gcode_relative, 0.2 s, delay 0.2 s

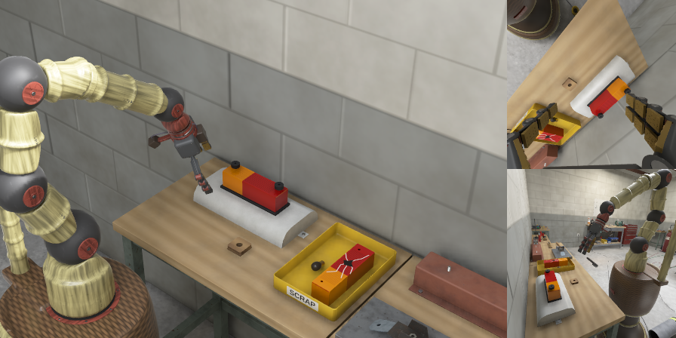R 452 21 248, 42 2 -91, 55 79 28, 131. Camera -635 -1319 1460, 56 60 -57, 73 -68 0

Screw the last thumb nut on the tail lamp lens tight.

M2
